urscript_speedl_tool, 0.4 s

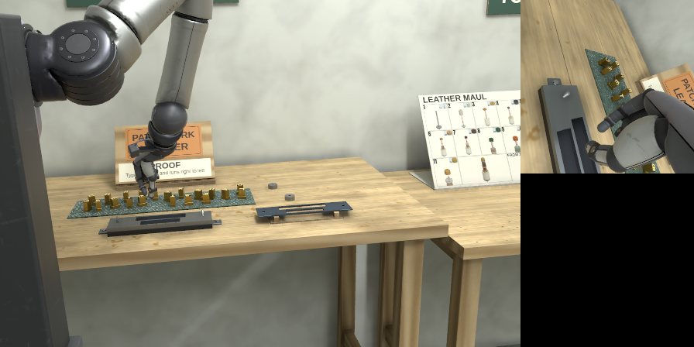R -258 348 1079, 0 100 0, -66 0 76, 6, tips 13 25 103, 14 53 104, 5 36 62, -9 34 55. Base. Camera 435, -1 28 96, 100 3 0

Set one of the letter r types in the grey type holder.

speedl(in_tool([0.002, -0.002, 0.002, 0.00, 0.00, -0.01]), a=5)
rq_move(206)
set_thumb([0.000, 0.000, 0.000])
set_index([0.000, 0.000, 0.000])
set_middle([0.000, 0.000, 0.000])
set_ring([0.000, 0.000, 0.000])
set_base([0.000, 0.000, 0.000])
